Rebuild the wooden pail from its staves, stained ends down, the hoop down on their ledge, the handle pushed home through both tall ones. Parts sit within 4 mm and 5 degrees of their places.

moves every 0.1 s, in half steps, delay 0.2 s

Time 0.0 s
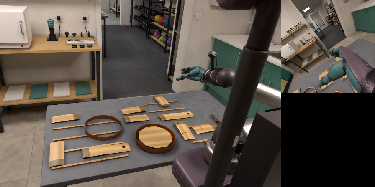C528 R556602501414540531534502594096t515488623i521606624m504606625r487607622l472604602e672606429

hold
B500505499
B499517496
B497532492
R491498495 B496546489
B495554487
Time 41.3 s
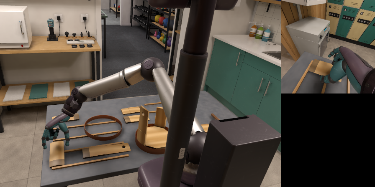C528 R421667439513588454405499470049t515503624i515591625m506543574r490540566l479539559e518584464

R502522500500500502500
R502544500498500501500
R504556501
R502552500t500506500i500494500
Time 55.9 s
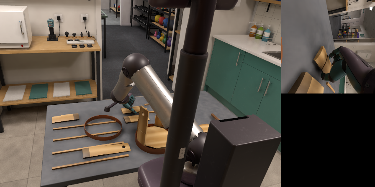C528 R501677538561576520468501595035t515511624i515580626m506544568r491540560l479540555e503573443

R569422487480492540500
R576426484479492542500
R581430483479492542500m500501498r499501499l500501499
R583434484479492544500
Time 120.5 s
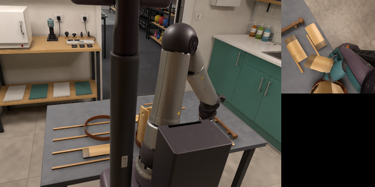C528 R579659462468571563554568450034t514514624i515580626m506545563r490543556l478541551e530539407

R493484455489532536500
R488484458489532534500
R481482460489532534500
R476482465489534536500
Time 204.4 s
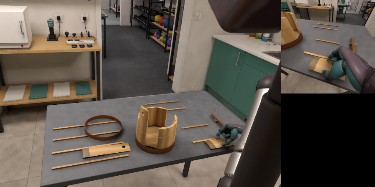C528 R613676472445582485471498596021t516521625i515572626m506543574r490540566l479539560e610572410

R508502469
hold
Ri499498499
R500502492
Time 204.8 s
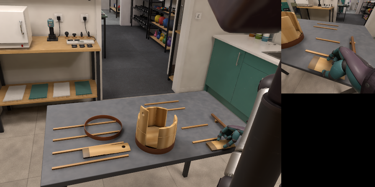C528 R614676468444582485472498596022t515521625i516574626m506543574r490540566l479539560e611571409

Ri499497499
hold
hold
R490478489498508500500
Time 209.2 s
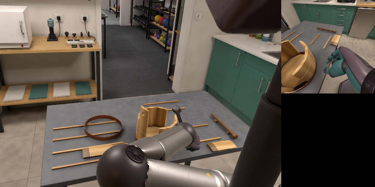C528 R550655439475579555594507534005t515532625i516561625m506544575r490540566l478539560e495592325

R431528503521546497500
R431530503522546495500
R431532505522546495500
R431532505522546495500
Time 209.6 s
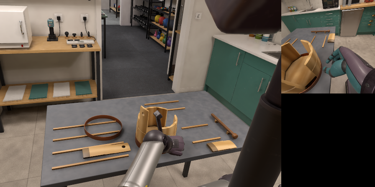C528 R539659440492572569600502510005t515532625i516561625m506544575r490540566l478539560e493626315

R430534509521544497500
R431538513521544497500
R435540519519542497500e489538551
R454538526515532498500e484516554
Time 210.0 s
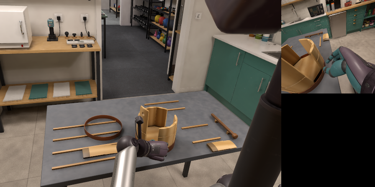C528 R527664442513563577599499484005t515532625i516561625m506544575r490540566l478539560e494645317

R474534530509520498500e481496549
R492522523e488494532
hold
hold
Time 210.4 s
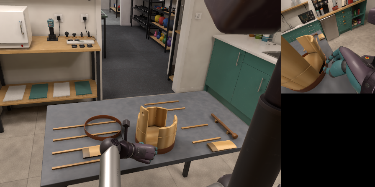C528 R522670446526557578595499469005t515532625i516561625m506544575r490540566l478539560e492647326

R502500500
R502500500
hold
hold
hold
R504500501
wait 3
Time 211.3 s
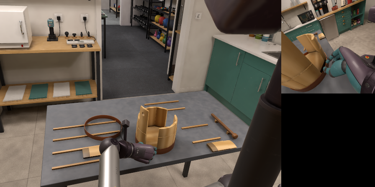C528 R522670447525558578595499469005t515532625i516561625m506544575r490540566l478539560e491646326

hold
R505498503
R506498510
R507500514501502502500
R506500516
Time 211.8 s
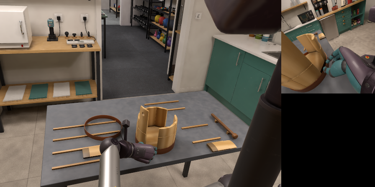C528 R522670447525558578595499469005t515532625i516561625m506544575r490540566l478539560e491646327

R506500516
R509500515
R508498510
R505498505
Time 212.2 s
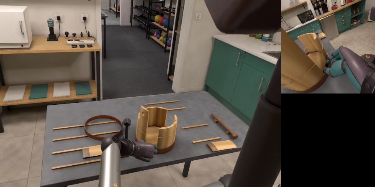C528 R523671450525557578595500469005t515532625i516561625m506544575r490540566l478539560e490646330

hold
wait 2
Rt500493500i499507500
hold
hold
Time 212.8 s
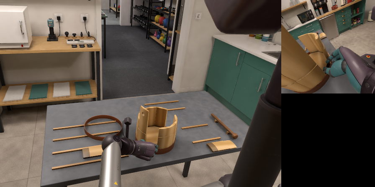C528 R523671451525557578595500469005t515532625i516561625m506544575r490540566l478539560e490646330

Rt500497500
Rt500497500
hold
Rt500497500
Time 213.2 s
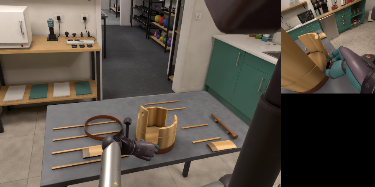C528 R523671451525557578595500469013t515527624i515567625m506544575r490540566l478539560e490646330

Ri500502501
Rt500498500
Ri500502500
hold
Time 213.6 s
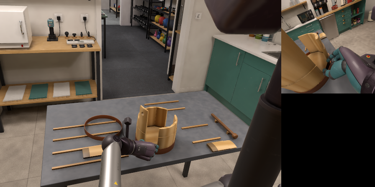C528 R523671451525557578595500469015t515525624i515568626m506544575r490540566l478539560e490646330

hold
R499494487t500499500i500501500
R493488478t500504499i500496499m500500499r500500499l500500499
R491484469t501506499i501493499m500500497r500500497l501500497
R490482466
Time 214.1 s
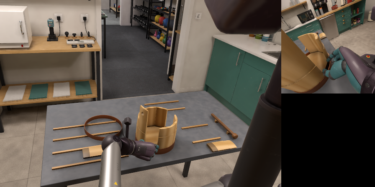C528 R523670450525557578595500469015t515525624i515568625m506543575r490540566l478539560e491646329

R494488476t500500501i500501501m500500501r500500501l500500501
Rt500501500i499500500m500500501r500500502l500500501
Rt500497501i499503501m500500502l500500502
R502498499t499499500r500500501
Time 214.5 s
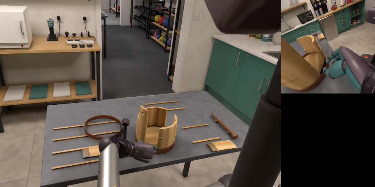C528 R521668445525557578595501469009t515529624i516564625m506543573r490540565l479539558e491645325

Rt500498501
R502498499
R508488492498496500500
R521470481499494498500
R546452473495486497500t500489500i500511500
R579442473493478496500t500477500i500523500
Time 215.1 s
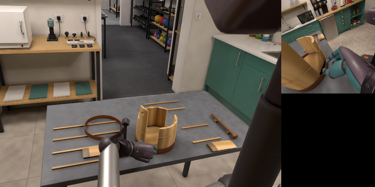C528 R522666444525558578595500470012t515527625i515566626m506543574r490540566l479539560e492644323

R607438478489472495500t500477500i500523500e508448451
R624438482487468495500e505436464
R631440488487466493500t500494499e499418479
R632444492487466493500e494386500
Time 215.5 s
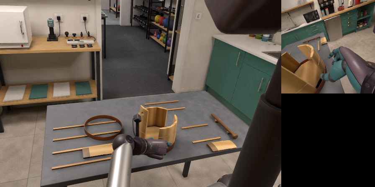C528 R536657441515562577599496484047t515504625i515590626m506543574r490540566l479539560e493635316

R630452498489468493500e490360524
R623464504489470493500e493336552
R613472510491472494500e507316578
R596482512493476494500
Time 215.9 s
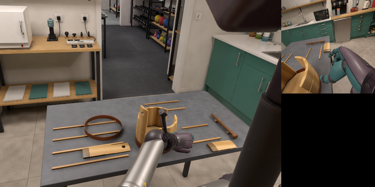C528 R556649440502567574600493504049t515503624i515591626m506543574r490540566l479539560e491613319

R579490514495478495500
R565496512495478497500
R559498513495476497500
R554500514497472497500e668300609
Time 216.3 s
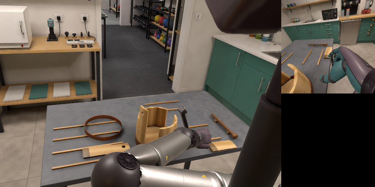C528 R569647442495570571598490517049t515503624i515591626m506543574r490540566l479539560e495588330

R549500517497468497500e684336604
R545502520498464500500e684374596
R542502521498462500500e676406586
R542502521498460500500e658436575
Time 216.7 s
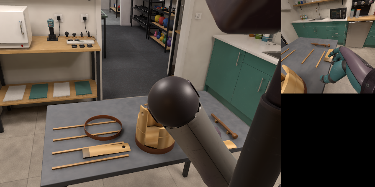C528 R578648444484574566593489535049t515503624i515591626m506543574r490540566l479539560e528548352

R540502521498460500500e630460564
R540504521498462500500e598480560
R542506523499460498500e568496565
R545510526497458497500e550508579
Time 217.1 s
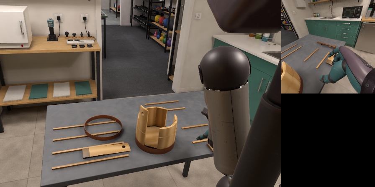C528 R584649448470575559583490555049t515503624i515591626m506543574r490540566l479539560e550540364

R547514526495454497500e540516593
R547518526492452498500
R547522526492452498500
R547524526492452498500
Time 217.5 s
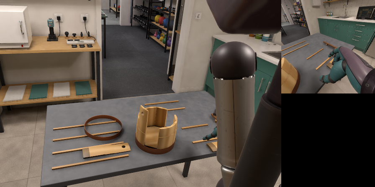C528 R591650452458576549567489574049t515503624i515591626m506543574r490540566l479539560e557542378

R547524526492452498500
R545522528492452498500
R545522528494452499500
R544522530494452499500
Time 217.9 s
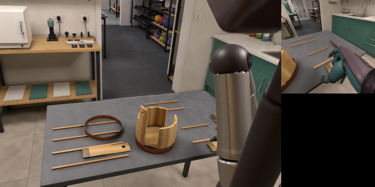C528 R598654457448579533544492589049t515503624i515591626m506543574r490540566l479539560e564549395

R544522530495452497500
R542522531495452497500
R540524531495452497500
R540524531494452499500
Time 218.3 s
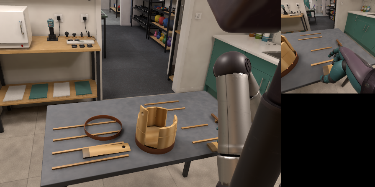C528 R604658461443581515518495598049t515503624i515591626m506543574r490540566l479539560e572558408

R540526529495452497500
R538528528495452497500
R533532525495454497500
R526538519494460499500
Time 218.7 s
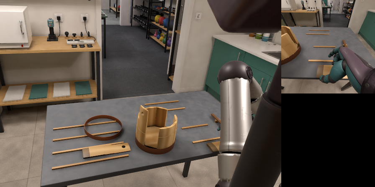C528 R611662466442582496490498600049t515503624i515591626m506543574r490540566l479539560e581568418

R515536512496470499500
R507524506
hold
hold
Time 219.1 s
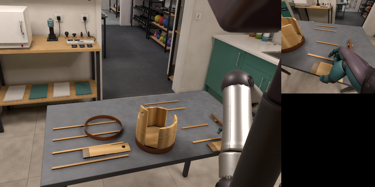C528 R614668468445582483471501596049t515503624i515591626m506543574r490540566l479539560e587577423

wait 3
R499498498
hold
hold
R497522497
R497544495
R497556495
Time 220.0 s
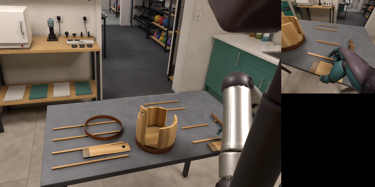C528 R614669468445582482471501596049t515503624i515591626m506543574r490540566l479539560e587578424

R499550496t500506500i500497499
R500534498
R500520498t500506500i500496500
Rt500505500i500493500
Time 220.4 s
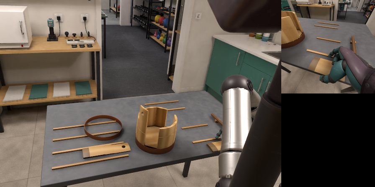C528 R614677468445582482471501596046t515505624i515589625m506543574r490540566l479539560e589583426

Rt500505500
Rt500505500i500495500
Rt499500500i500498500
Rt500504500i500494500m500500499r500500499l500500499
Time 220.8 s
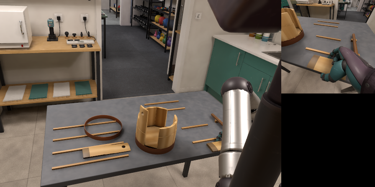C528 R614679468445582482471501596038t515511624i515583625m506543574r490540566l479539560e589583426

Rt501509500i501489500m500500497r500500497l501500497
Rt501513499i501487499
Ri501489499m500500497r500500497l501501497
Rt501514499i501488499m500500497r500500497l501501497
Rm500500497
R497484495502498499500m500500497r500500497l500500498
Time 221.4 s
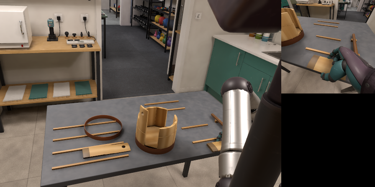C528 R614679468445582482471501596035t515512624i515581625m506543571r490540562l479539556e589583426

R492458490507492496500
R483440479514484493500i501487499m500500497r500501497l500500498
R470440464521474489500
R461450449526468486500m500500497r500501498l500501498e461448474
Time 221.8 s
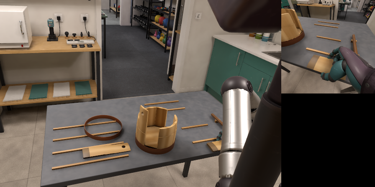C528 R613676467447583483469500595035t515512625i515581625m506544567r490540559l479540554e588580425

R453462441529464485500
R450470436529462485500
R448476435529462485500m500501499r500501499l500501499
R449478433529462485500
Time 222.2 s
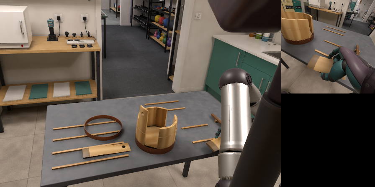C528 R608668460456589487452489587035t515512625i515581626m506544564r490541557l478541552e581571420

R449482433529462485500
R449484433529462485500m500501499r499502499
R449486433529462485500
R447486433529462485500
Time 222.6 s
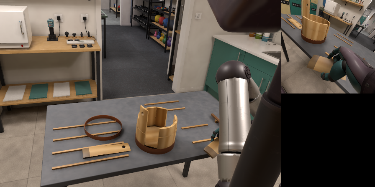C528 R600665450467594494434481572036t515512625i515581626m506545563r490542556l478542551e576563413

R444488434529462485500
R442488438529462485500
R439488441527462484500
R436488444527462484500
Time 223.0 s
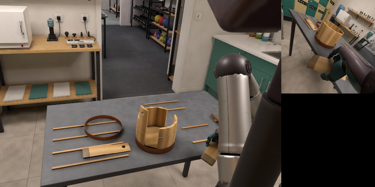C528 R591663439476597504418477553036t515512625i515581626m506545562r490543556l478542551e571555405

R432490450529460485500
R424488456531466485500
R413488461534476482500
R400488471536490480500
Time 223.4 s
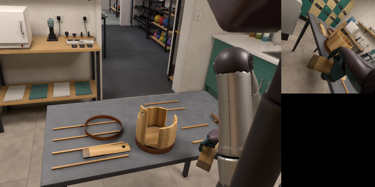C528 R581662431483597515407479530036t515512625i515581626m506545562r490543556l478542551e566548394

R388488480538500479500
R380490494540508479500
R379492506542512480500
R383494516540512479500
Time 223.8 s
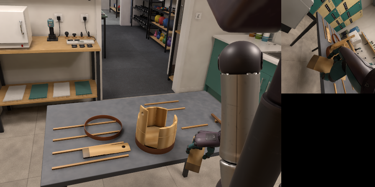C528 R567660428491594532403484520036t515512625i515581626m506545562r490543556l478542551e563541379

R393496522538512479500
R398498528536512480500e469502478
R404500529535512482500e443510498
R407502532535510482500
